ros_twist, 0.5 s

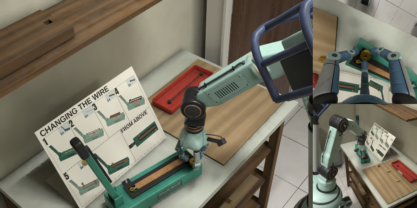R 346 175 87, 0 0 -100, 17 99 0, 33, tips 0 -25 146, 21 12 146, -21 12 147. Base. Camera -242 953 1214, 51 -54 -67, -75 -66 -4

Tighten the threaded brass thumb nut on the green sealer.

twist: {linear: {x: -0.001, y: 0.001, z: 0.000}, angular: {x: -0.01, y: -0.01, z: 2.08}}
gripper: {position: 0.033}
thumb: {thumb_x: 0.000, thumb_y: 0.000, thumb_z: 0.000}
index: {index_x: 0.000, index_y: 0.000, index_z: 0.000}
middle: {middle_x: 0.000, middle_y: 0.000, middle_z: 0.000}
cmd_vel: {linear: {x: 0.000, y: 0.000}, angular: {z: 0.000}}
